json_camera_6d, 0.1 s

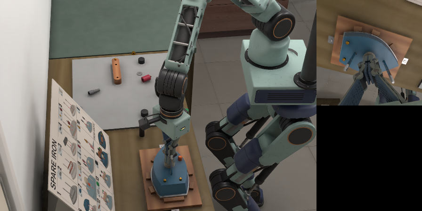R 34 152 1502, -1 75 66, -64 -52 57, 0. Base. Camera 1988, 1 -75 -66
{"arm": {"position": [0.034, 0.152, 1.502], "rotation": [-0.772, 0.416, -0.480, -0.635, -0.516, 0.575], "gripper": 0.000}, "base": [0.000, 0.000, 0.000]}

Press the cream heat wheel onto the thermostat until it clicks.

{"arm": {"position": [0.034, 0.152, 1.502], "rotation": [-0.772, 0.416, -0.480, -0.635, -0.516, 0.575], "gripper": 0.000}, "base": [0.000, 0.000, 0.000]}
